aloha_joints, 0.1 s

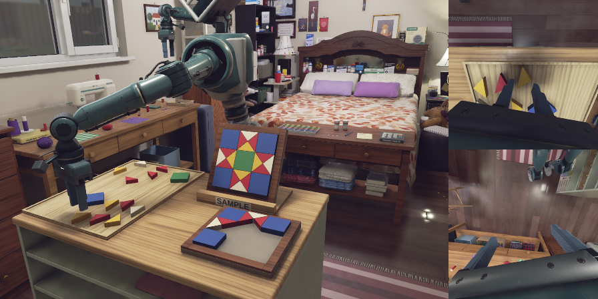R joints -8 122 32 111 -53 97 -145, 343 -330 380, 0 0 -100, 0 100 0, 110. L joints 53 86 -74 60 -81 72 29, 326 687 53, -1 -1 -100, 83 -55 0, 37. Torso joints 458. Base. Camera -173 1464 461, 13 -94 -31, -99 -13 -3
[0.928, 1.506, -1.283, 1.050, -1.422, 1.254, 0.498, 0.33, -0.141, 2.124, 0.560, 1.945, -0.917, 1.686, -2.529, 1.00, 0.458, 0.000, 0.000, 0.000]

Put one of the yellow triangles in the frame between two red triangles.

[0.919, 1.482, -1.286, 1.024, -1.420, 1.229, 0.479, 0.33, -0.140, 2.123, 0.559, 1.946, -0.917, 1.687, -2.529, 1.00, 0.458, 0.000, 0.000, 0.000]
